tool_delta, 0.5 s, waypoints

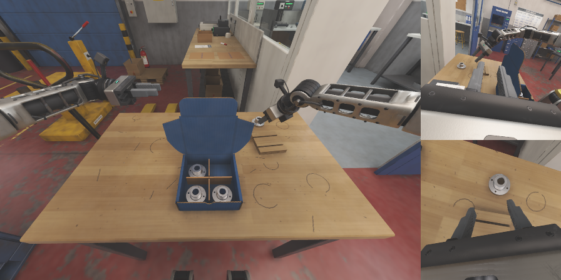R 247 362 498, -12 82 56, 87 -19 46, 60. L -173 198 421, 100 0 0, 0 0 -100, 26. Base. Head 0 45. Camera 466, 0 71 71, 100 0 0

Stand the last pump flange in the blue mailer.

R555543559486499557500 L500500500 B500500500
